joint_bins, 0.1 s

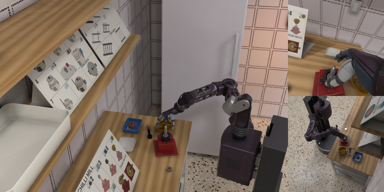R joints 114 65 -107 125 79 -48 73, 470 -129 158, -3 47 -88, 100 5 0, 64, tips 13 1 105, 20 77 106, 5 77 105, -9 34 55, -18 34 49. Torso joints 596. Base. Camera -122 1212 1281, 40 -75 -53, -89 -46 -3

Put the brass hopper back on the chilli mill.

130 130 127 123 129 124 125 201 128 128 128 128 128 128 128 128 128 128 128 128 128 128 128 127 128 128 128
